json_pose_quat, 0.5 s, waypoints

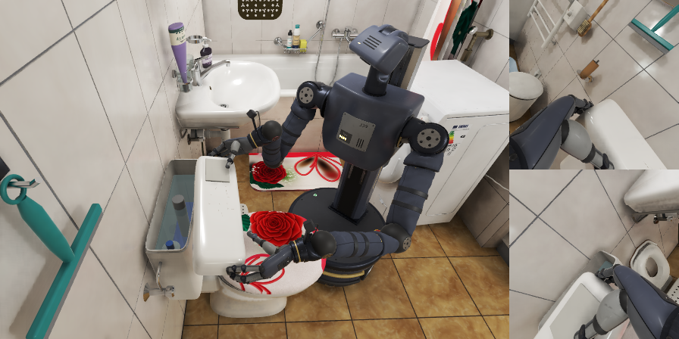R 524 -297 836, 94 8 -33, -2 -95 -30, 96, tips 15 -13 123, 21 107 124, 4 108 125, -12 107 121, -28 104 102. L 711 6 808, 29 -95 -15, -95 -30 10, 96, tips 15 12 123, 21 -106 124, 4 -106 125, -13 -107 121, -28 -104 102. Camera 1006 325 1507, -54 -50 -67, -68 73 1
{"right": {"position": [0.524, -0.297, 0.836], "rotation": [0.116, -0.810, 0.096, -0.567], "gripper": 0.096, "thumb": [0.015, -0.013, 0.123], "index": [0.021, 0.107, 0.124], "middle": [0.004, 0.108, 0.125], "ring": [-0.012, 0.107, 0.121], "little": [-0.028, 0.104, 0.102]}, "left": {"position": [0.711, 0.006, 0.808], "rotation": [0.416, 0.630, -0.420, 0.504], "gripper": 0.096, "thumb": [0.015, 0.012, 0.123], "index": [0.021, -0.106, 0.124], "middle": [0.004, -0.106, 0.125], "ring": [-0.013, -0.107, 0.121], "little": [-0.028, -0.104, 0.102]}}

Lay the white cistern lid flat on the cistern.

{"right": {"position": [0.544, -0.367, 0.835], "rotation": [0.141, -0.819, 0.127, -0.541], "gripper": 0.090, "thumb": [0.015, -0.012, 0.123], "index": [0.021, 0.111, 0.122], "middle": [0.005, 0.079, 0.126], "ring": [-0.011, 0.102, 0.123], "little": [-0.028, 0.105, 0.102]}, "left": {"position": [0.731, -0.091, 0.813], "rotation": [0.435, 0.639, -0.447, 0.450], "gripper": 0.088, "index": [0.022, -0.092, 0.128], "middle": [0.005, -0.089, 0.127], "ring": [-0.012, -0.106, 0.121]}}
